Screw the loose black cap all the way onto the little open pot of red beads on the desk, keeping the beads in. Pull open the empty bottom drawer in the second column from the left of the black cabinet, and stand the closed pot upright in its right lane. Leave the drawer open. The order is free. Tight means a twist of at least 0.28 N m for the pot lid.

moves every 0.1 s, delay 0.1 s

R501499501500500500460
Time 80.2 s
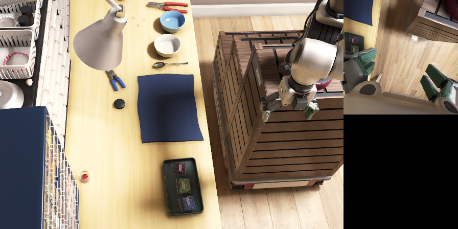C557 R587743412499600500600501508112

R495500501499501500460
R486502500498502500460
R469507499497503501500
R452512498495505502500
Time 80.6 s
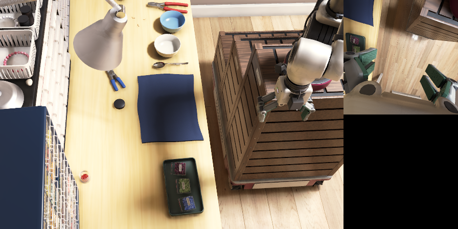C557 R581745411499600498600501505097

R439516498493507503460
R433517498492508504476
R431518497492508505500
R430518497492508505500
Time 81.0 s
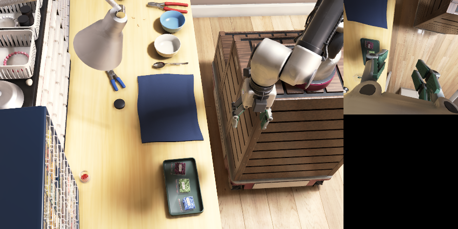C557 R555752410496599488600504495060

R430518497491508504500
R430517497491508504500
R430517497491508504500
R430518497491508503500
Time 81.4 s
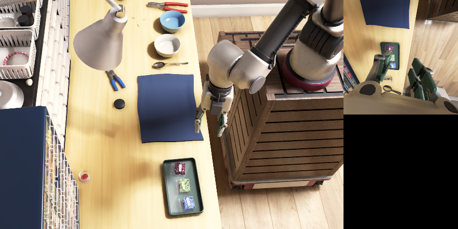C557 R527760409490597477599506484052

R430518497491508503500
R430518497491508503500
R430517497491507503500
R430517497491507502500
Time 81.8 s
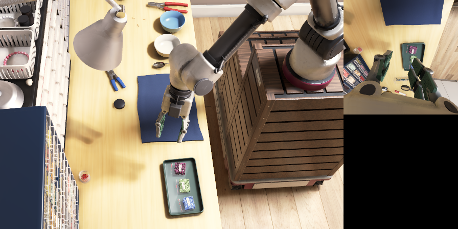C557 R499768408485593467596506473052

R430517496490507502500
R430518496490508502500
R430518497490508502500
R430517496490507502500
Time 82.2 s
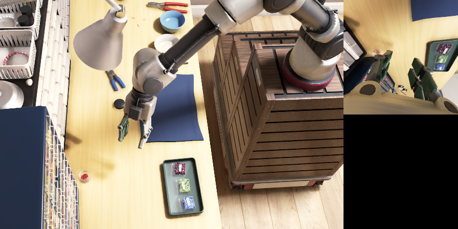C557 R471775407480589458593503463052

R436518493490506501500
R444520487492505501500
R457521479494504501500
R470522471
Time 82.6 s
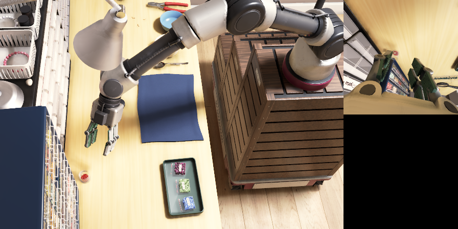C557 R448784403477584451590500457052

R482519472
R490513478
R495505488
hold
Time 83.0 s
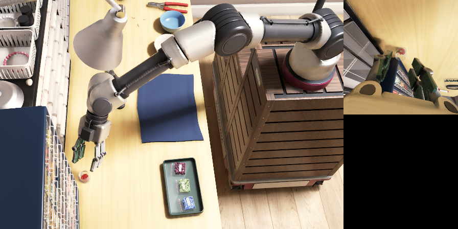C557 R442790394476583450590500456052

R501499499
hold
hold
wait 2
R501497501
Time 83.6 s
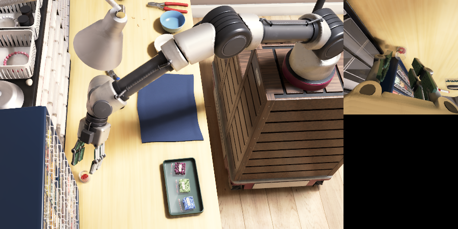C557 R442790394476583450590500456053

R502496502
R502496502
hold
hold
R499502497
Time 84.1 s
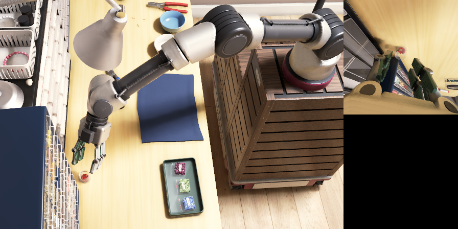C557 R442790394476583450590500456052

R496507493
R494515489
R492518487
R493518487
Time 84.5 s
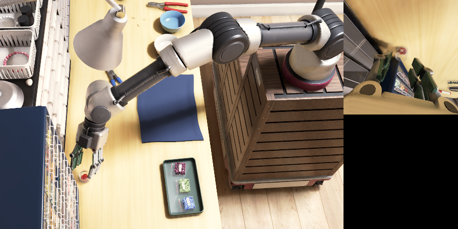C557 R440796390476583450590500456052

R495514490
R497509494
R499505497
R500502499
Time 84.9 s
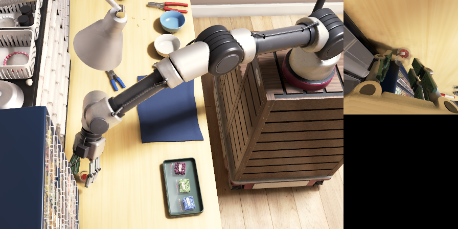C557 R438801387476583450590500456053

hold
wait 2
R501497501500500500460
R501497501500500500460
R501497501500500500460
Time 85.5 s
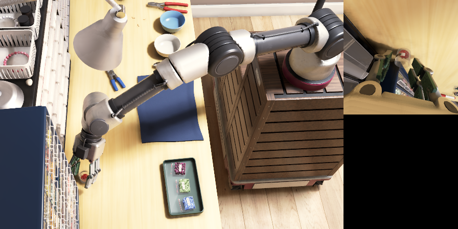C557 R438801386476583450590500456053

hold
R501498501499500501460
R501498501499500501490
R501497501500500500490
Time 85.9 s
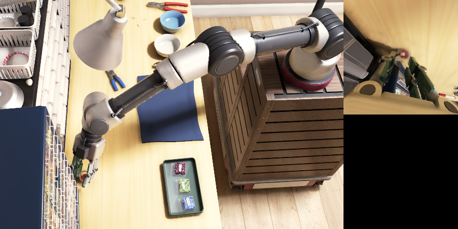C557 R438801386475583449590500456033

R501496502500500500490
R503493506500500500500
R506491513
R511490519
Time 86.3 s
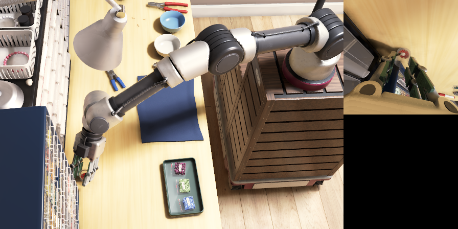C557 R439799388475583450590500456033

R515492524
R520494525
R526496524
R531497522
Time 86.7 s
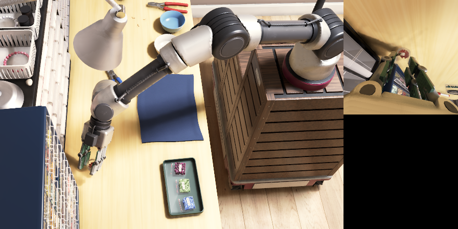C557 R446798397475583449590500456033

R533498523
R534499522
R534499522
R532500520
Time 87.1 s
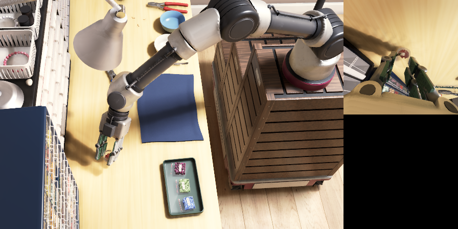C557 R459798405475582449590500456033

R528501518
R521503513
R512505508
R506507504
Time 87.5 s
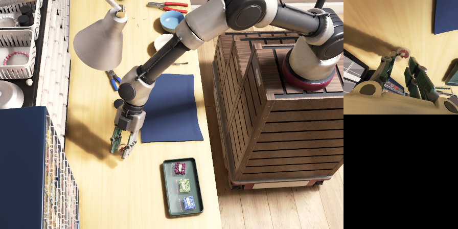C557 R468800411475583449590500456033

R502505502
R501502501
hold
hold
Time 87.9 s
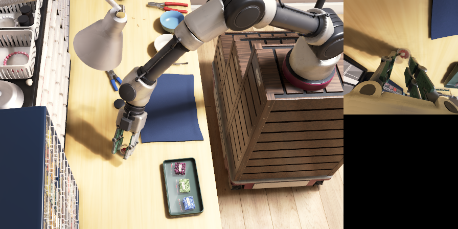C557 R468801411476583450590500456033

hold
hold
R501500500500500500517
hold
hold
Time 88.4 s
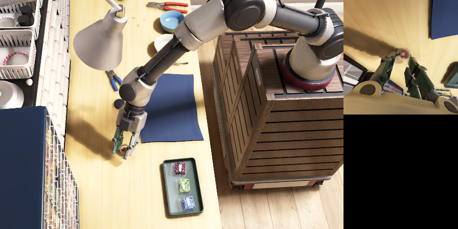C557 R468801411476583450590500456034

hold
R500498501
hold
R501497502
R502493502
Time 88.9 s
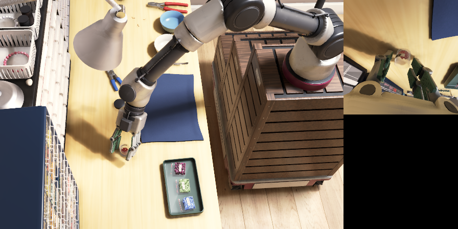C557 R468802411476583450590500456050

R502487504500501501500
R503479507500501502500
R501473510500501504500
R496472512503501508500
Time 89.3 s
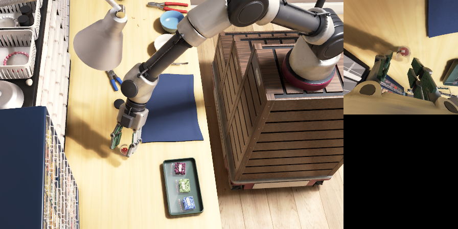C557 R469795413473582450589502455050

R488476513507500513500
R480481514511500519500
R473484516514500523500
R469487517516500525500
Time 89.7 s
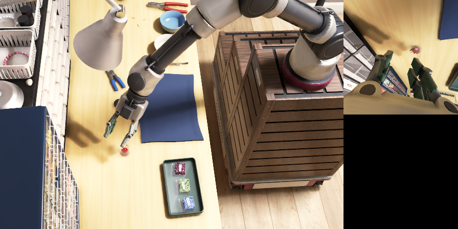C557 R462787418454580461586529457050

R469490517517500526500
R471495516517499525500
R473500516517499525500
R474505516517499524500
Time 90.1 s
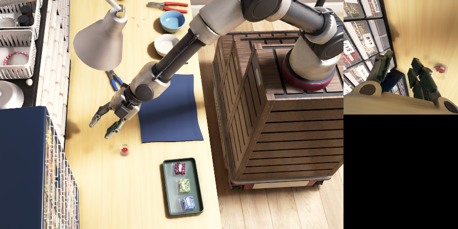C557 R449785425430568477571563469050

R475508514517499524500
R475508515517499524500
R476509514516499524500
R477508513514499523500
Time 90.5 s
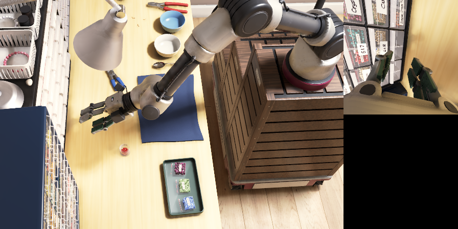C557 R439789430412547489548587488050

R480507511512499521500
R486504509509499516500
R491502506506500511500
R496500504
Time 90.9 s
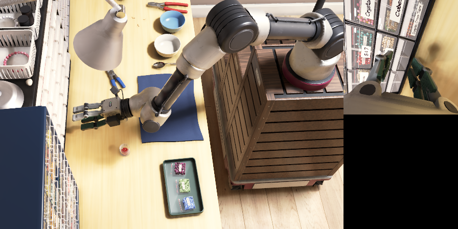C557 R433791434404528493528596501050

R499500502501500503500
hold
hold
R495499499500500500480
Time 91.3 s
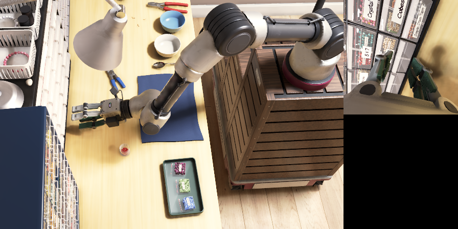C557 R432792434404526493526597502050

R488500497
R480501496
R478500496
R481500497
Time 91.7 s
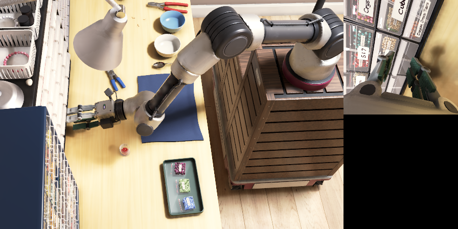C557 R425793432404526493526597502030

R488498498
R495498500
hold
hold
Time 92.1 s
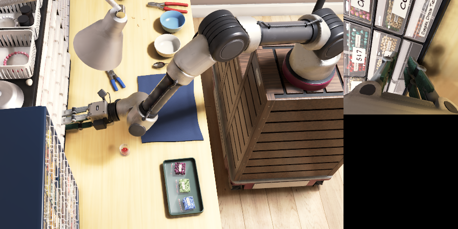C557 R422793432404526493526597502029

R499498500500500500471
hold
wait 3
R499499501
hold
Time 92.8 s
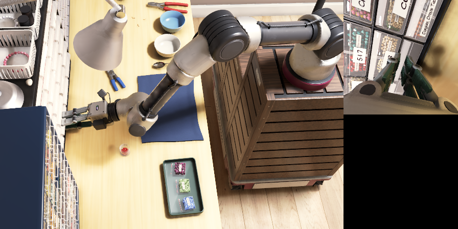C557 R422792432403525493525597502013

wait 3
R502499501
R505498502
R514498502
R522498503
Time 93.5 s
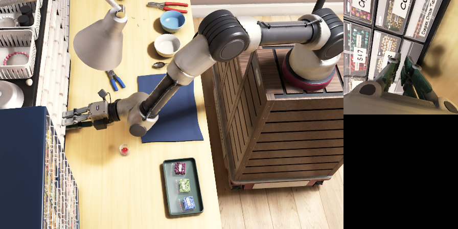C557 R424792432403525493525597502012

R530498504
R535498504
R538497505
R538497505
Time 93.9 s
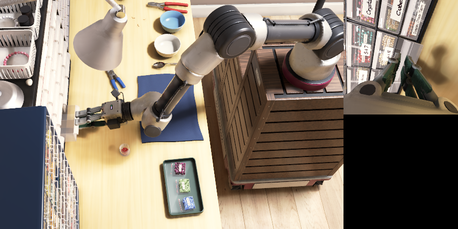C557 R437793433403525493525597502012

R536497505
R533497504
R525497504
R516497503
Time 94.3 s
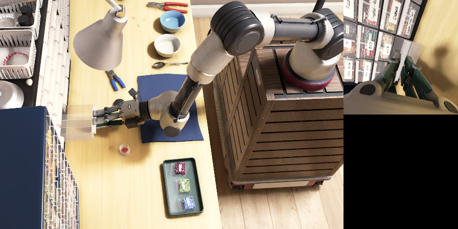C557 R450793434404525493525597502012

R508497502
hold
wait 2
R501497501500500500540
R501497501500500500540
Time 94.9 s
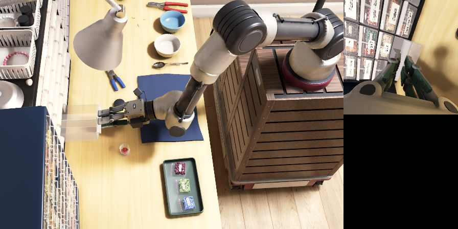C557 R451793434404526493526597502012

R501497501500500500540
R501497501500500500540
R501497501500500500540
R501499501500500500523
hold
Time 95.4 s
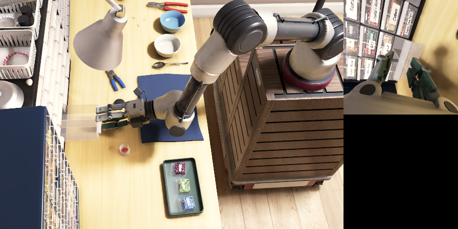C557 R451792434404525493525597502052

hold
R503497501500500499500
R507496502
R511493503502499497500
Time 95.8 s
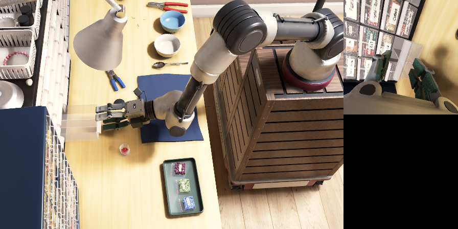C557 R452792434404526493526596502056

R515491505504497495500
R515487507507495491500
R513485510510492488500
R508483512512489486500
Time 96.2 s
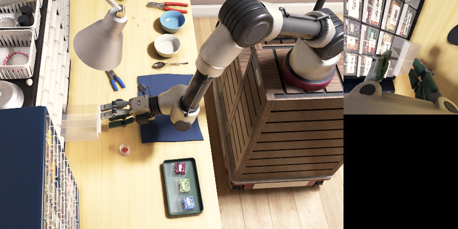C557 R457789436407535490534593510056

R506483514514487485500
R505485514514487484500
R506487514514486484500
R505491514514485485500
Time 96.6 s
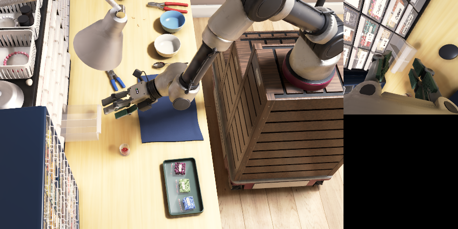C557 R460784441419556484549581534056

R505495514515484485500
R505498514515483485500
R506500515515482485500
R506501516514482485500
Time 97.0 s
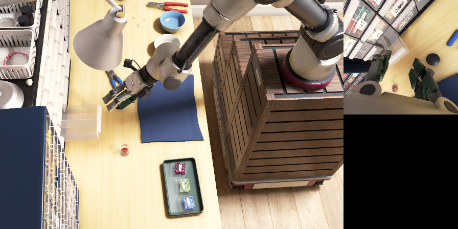C557 R462782446436575481552560560056

R506501515514481485500
R506501515513481484500
R506502515514480484500
R505506515514480484500
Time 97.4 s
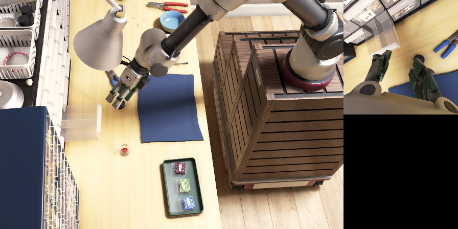C557 R464784452459589483544536582056

R505511514513479483500
R505515513512480482500
R505517512512480482500
R505516510510483484500
